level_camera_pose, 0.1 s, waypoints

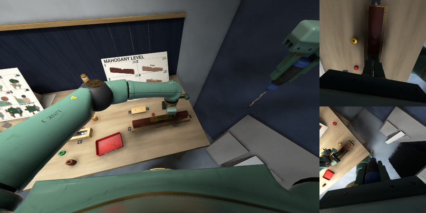R 353 196 248, 2 100 0, 97 -2 -24, 29. L 58 545 331, 1 100 0, 6 0 -100, 8. Base. Head -4 54. Camera 628, 0 81 58, 100 0 0
R588549312502600500597498476029 L514636333501600500506500400008 B500500500 E500500

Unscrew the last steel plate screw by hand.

R588549312502600500597498476000 L515636333502600500553500415000 B500499500
